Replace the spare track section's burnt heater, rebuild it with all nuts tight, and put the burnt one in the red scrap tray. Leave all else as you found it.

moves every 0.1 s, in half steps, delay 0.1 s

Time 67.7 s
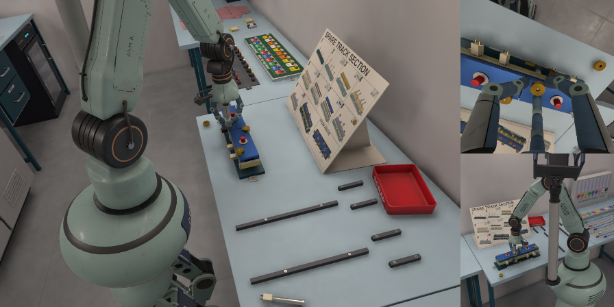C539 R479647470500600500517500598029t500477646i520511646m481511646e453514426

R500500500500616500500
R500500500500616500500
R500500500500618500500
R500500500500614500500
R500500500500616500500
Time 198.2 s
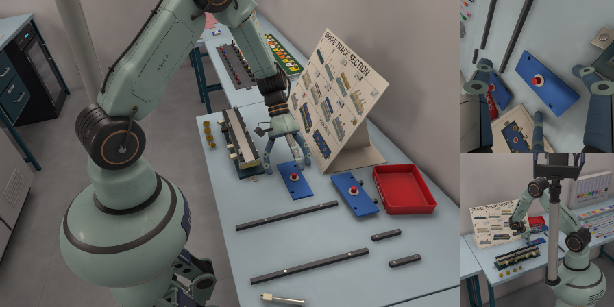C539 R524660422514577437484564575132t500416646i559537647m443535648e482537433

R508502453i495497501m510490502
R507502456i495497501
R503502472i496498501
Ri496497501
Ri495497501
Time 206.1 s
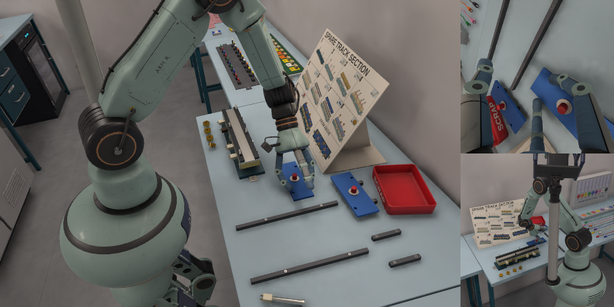C539 R527660406513577437484564575080t500415646i524512649m473515649e485535425

R502494488
R501496493500498500500
hold
R500500500
R500500500i503502499m496502499
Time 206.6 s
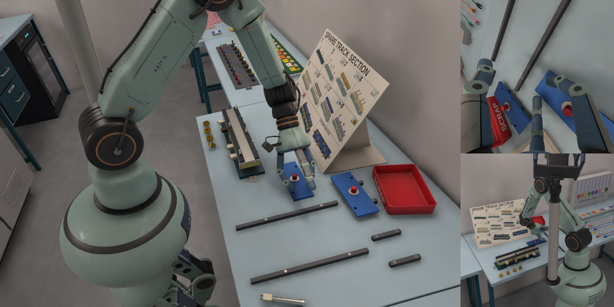C539 R528658405514577437484564575075t500415646i522512649m477513649e485534423

Ri511507499m489507499
Rm488507500
Ri513508500m487508500
Ri514508499m486508499
Ri514508499m487507499
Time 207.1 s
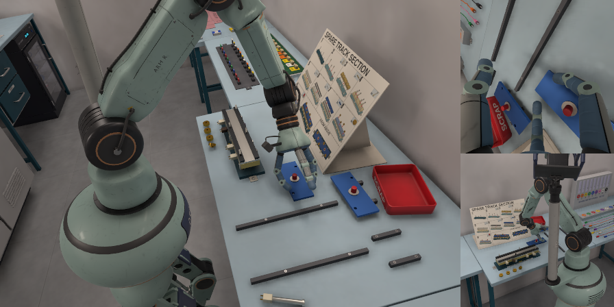C539 R528658405514577437484564575099t500415646i537521648m462522648e485534423

Ri510506499
hold
hold
Rt500501500
hold
Rt500502500
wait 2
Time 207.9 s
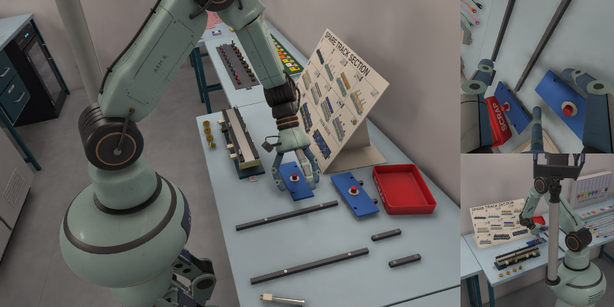C539 R528658405514577437484564575111t500417646i547527647m453527647e485534423

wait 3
R499504503
R498510505
R498512505
R499510503
R499506503500502500500
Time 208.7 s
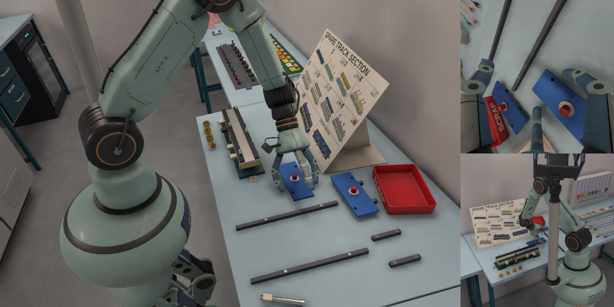C539 R527660406514577437484564575111t500417646i547527647m453527647e486535425

hold
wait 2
R499502498
hold
R500504500
R500504500
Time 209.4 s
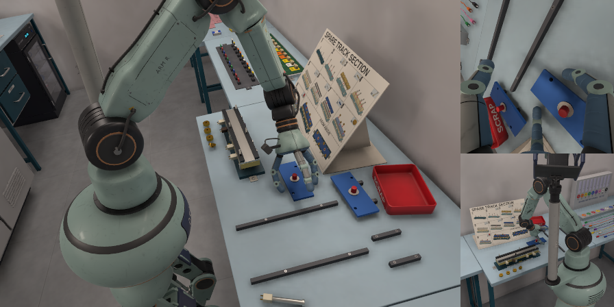C539 R527661406513577437484564575111t500417646i547527647m453527647e486536425

R500504500
R500504500
R500500500m500501499
Ri501502500m500503499
hold
Rm500501500
hold
Rm500499501
Ri498499500m503497501
Ri488493499m513492500
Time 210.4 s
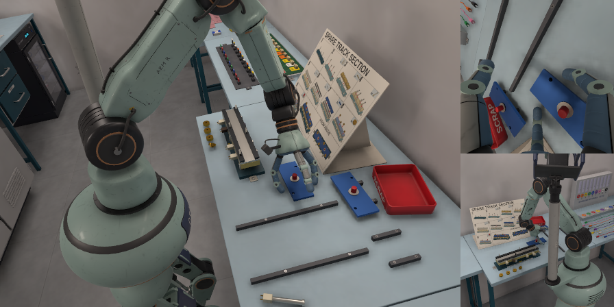C539 R527661406513577437484564575111t500417646i547527647m453527647e486536425

hold
Ri491495499
hold
hold
Rt500499500
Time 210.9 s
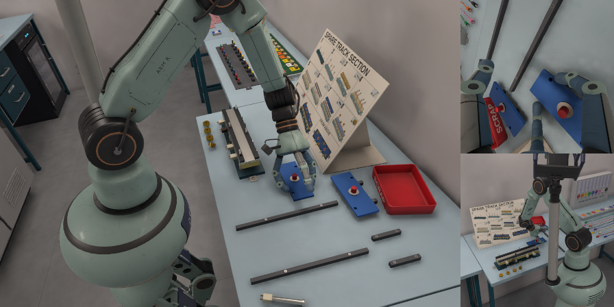C539 R527661406513577437484564575093t500417646i535520646m466520646e486536425

Rt500498500
hold
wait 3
R500504500
hold
R502504499
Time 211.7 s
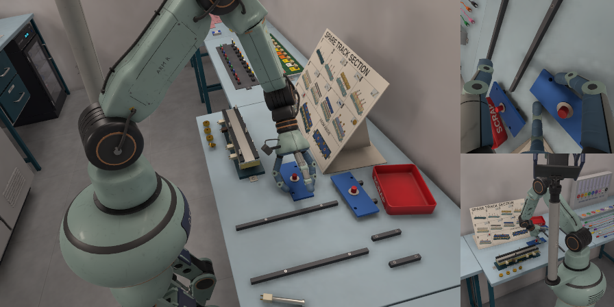C539 R527662406513577437484564575094t500415646i535520646m466519646e487537425

R502504499
R500506500
hold
R500504500500498500500
R500504500
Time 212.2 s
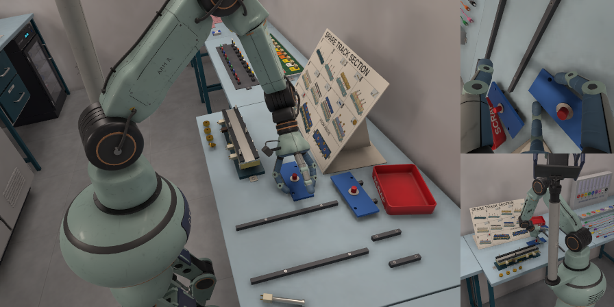C539 R528663406513577437484564575094t500415646i536520646m465519646e487537425

hold
hold
Ri489495501m512495500
Ri491497503m510496502
Ri492498503m509497502
Ri493501501m508501501
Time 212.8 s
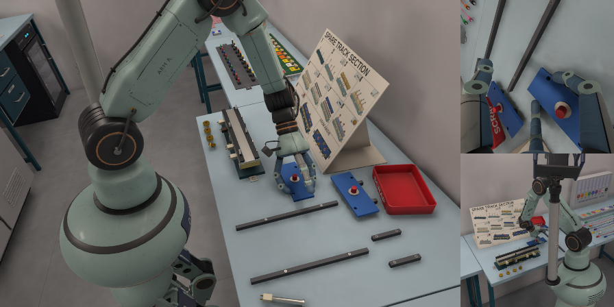C539 R527663406514577437484564575090t500415646i534516649m466515649e487537425

hold
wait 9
R500500500
R502498499
R501494497
R500492500
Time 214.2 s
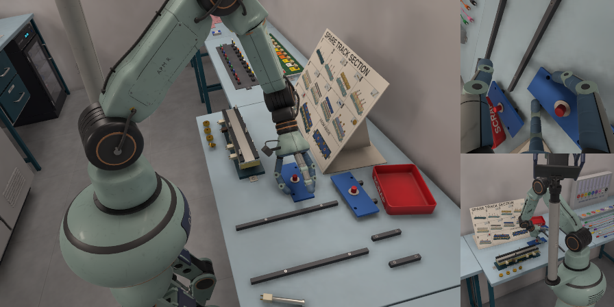C539 R528662406514577437484564575090t500415646i534517649m467516650e487537425

R500492500
R502492499i497501500
R500490496m505499499
R501490493i496499499m505498499
R503492492
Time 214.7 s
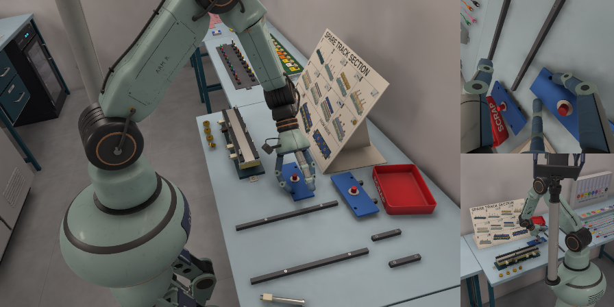C539 R528660405514577437484564575089t500415646i532519649m470518650e485535424

R503494492500498500500
R502496495
hold
hold
hold
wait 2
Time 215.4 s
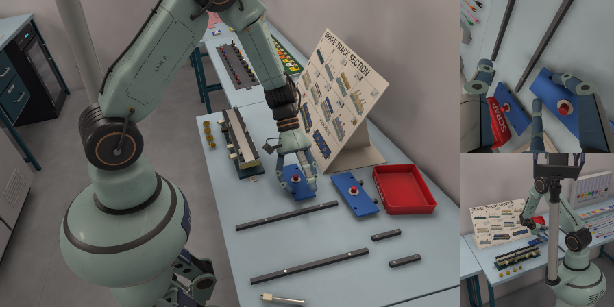C539 R528659404514577437483564575089t500415646i532519649m470517650e485534423

R502496495
R502494488
R503494486
R503494486
R504494483
R503496481
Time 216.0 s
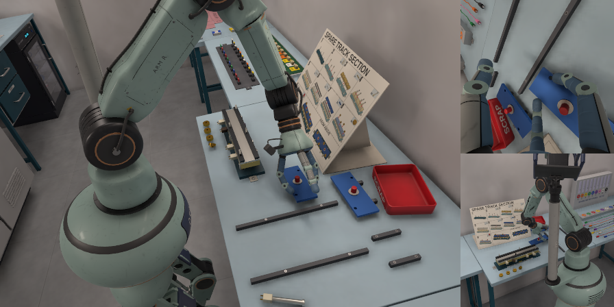C539 R529657401514577438483564575089t500415646i532519649m470517650e485533421

R504498479
R503498477
R504500479
R505500481
R503502481
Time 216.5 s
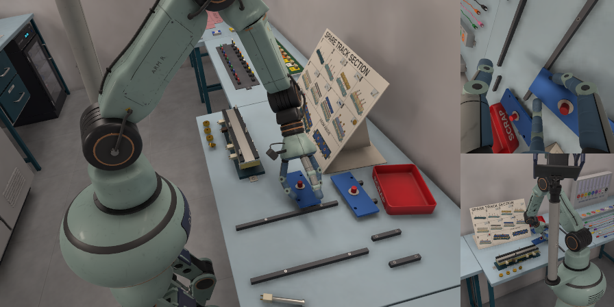C539 R530657395514577438483564575089t500415646i532519649m470517650e486532417

R503504486
R501506493
R501506497
R500504500
hold
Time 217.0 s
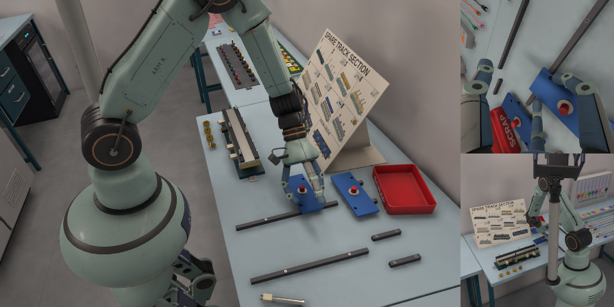C539 R531658392514577437483564575088t500415646i532519649m470517650e487533416

hold
Ri510506500m490506500
Ri518510500m482510501
Ri518510500m482510500
Ri511506498m488507498
Ri502501498m496503497
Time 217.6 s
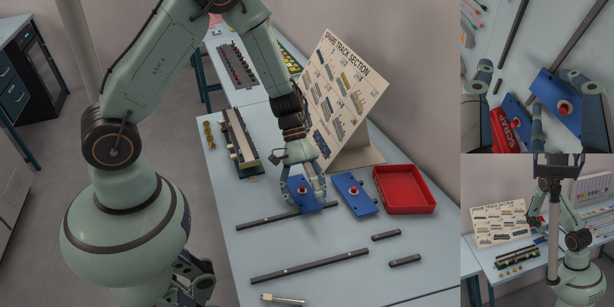C539 R531659392514577437483564575112t500415646i548527649m454526650e487533416

Ri498499498
Rm501500498
Rt500501500
Rt500502500
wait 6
R500480500t500498500
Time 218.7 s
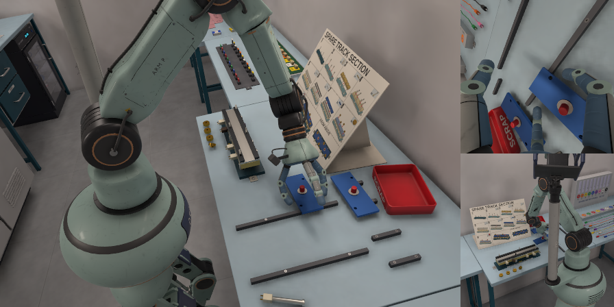C539 R531659392514577437483564575111t500417646i547527647m453527647e487533417

R500462500
R500462500502502499500
R498472501504502498500t500499500
R497482503506504498500
R495490504508506499500
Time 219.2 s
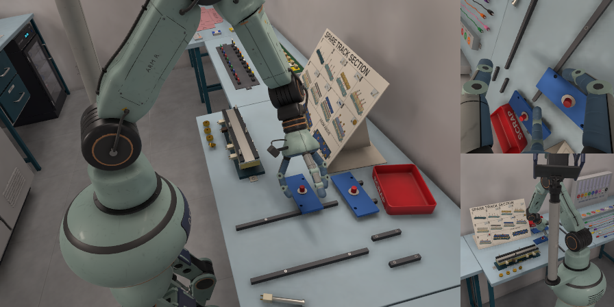C539 R530651393514578439485563576113t500415646i547527647m453527647e481527414

R492498508512508497500
R491502508516510496500t500501500
R487504510522516495500
R485504511526520495500
R483502512530524494500
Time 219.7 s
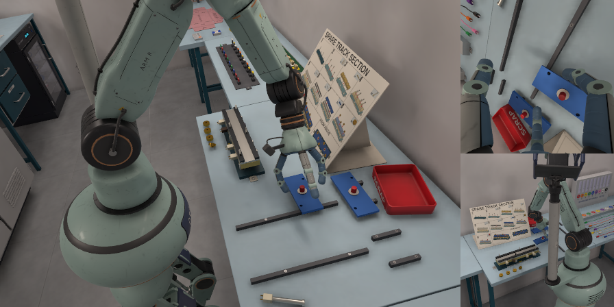C539 R527651395511586450496550586112t500415646i547527647m453527647e478523410

R484504513533526495500
R483506512533526497500
R483508512534526498500
R483508512530526500500
R483508512526522500500
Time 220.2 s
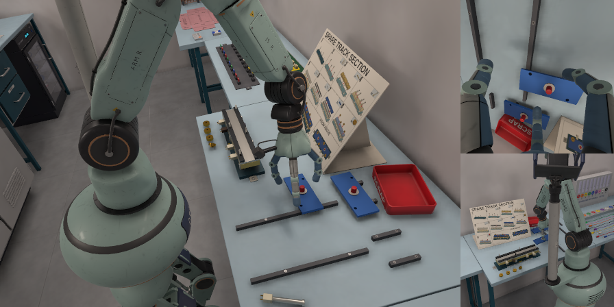C539 R523653399505597477520522596112t500415646i547527647m453527647e474519403

R485506511520518500500
R489506509516514502500
R493504505
hold
hold
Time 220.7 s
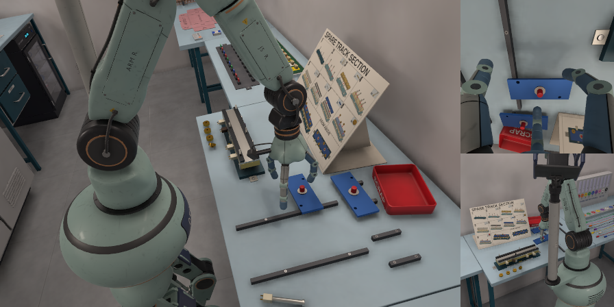C539 R519654402502599490531509595112t500415646i547527647m453527647e474518401

Rt500501499i491495500m492505500
Rt500505501i492495501m491505499
Rt500516505i496498502m492505499
Rt500516505i496498502m494504500
Rt500517504i496498502
Rt500517503i496497502m496502500
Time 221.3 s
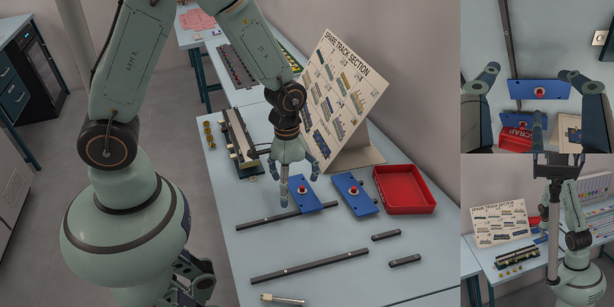C539 R519654402502599490531509595104t500431651i540523649m443533646e474518401

Rt500517502i496497502m496502500
Rt500518501i495497501
Rt500518500i493497501
Rt500518499i493496500
Rt500518497i493496500
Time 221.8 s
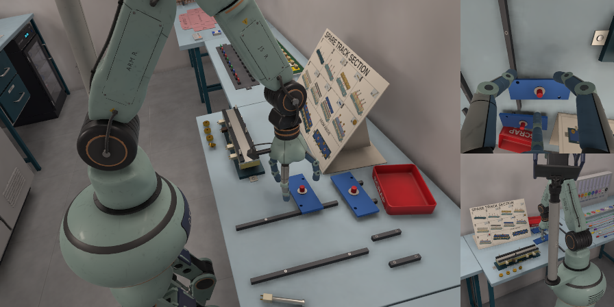C539 R519654402502599490531509595084t500459653i532519651m439536647e474518401

Rt500517497i492495499
Rt500514497i492495499
Rt500512498i492496499
Rt500512498i492496499
Rt500511497i492496498
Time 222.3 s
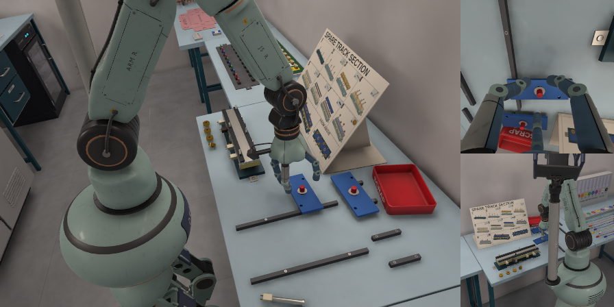C539 R519654402502599490531509595059t500483649i521512650m439536647e474518401

Ri492495498
Ri493495498
Ri493496498
Ri494496498
Ri496498499
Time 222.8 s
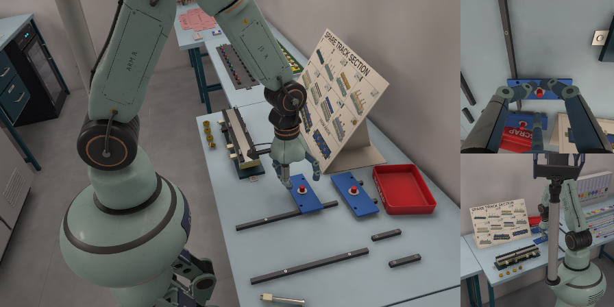C539 R519654402502599490531509595045t500492646i510506647m439536647e474518401

R500504500
R500518500
R498532501502500499500
R498540501
R497540499
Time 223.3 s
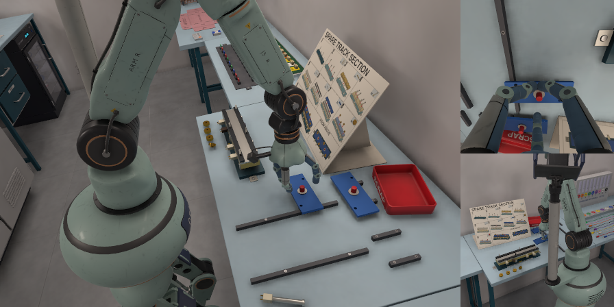C539 R519659402502600491531508595043t500492646i508505647m439536647e478522402

R500532500501500502500
R500522500
Rm501499500
hold
Rm502498500
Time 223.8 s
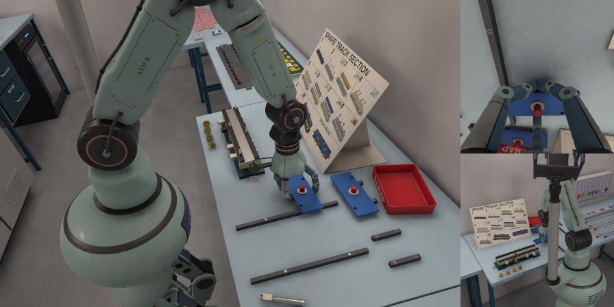C539 R519666402501600491531508595043t500492646i508505647m438536646e482525402

R500502500m502498501
hold
Rt500503500i496498500m504498500
Rt500504500
R503500501t500502500i498499499m501500500
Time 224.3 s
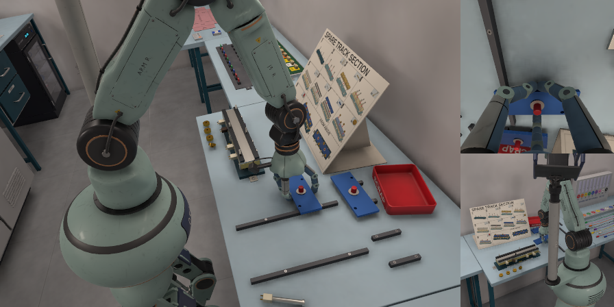C539 R519666402501600491531508595040t500492647i506504647m441534646e482525402

R504502500t500507496i490494493m510494502
R506502499t500513492i483490487m520489502
Rt500511493i485491489m517490502
hold
Rm516491501
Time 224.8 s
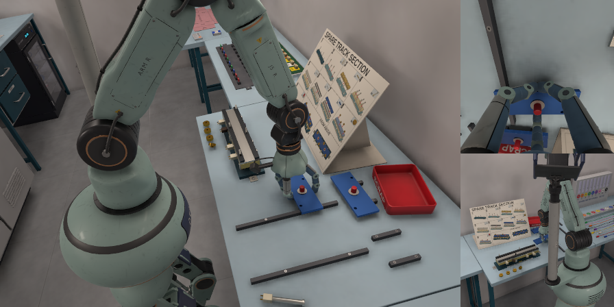C539 R520666402502600491531508595037t500494646i505504646m443533647e483525402

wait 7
R500496500
R500492500
R500486500
R500480500
R502474499
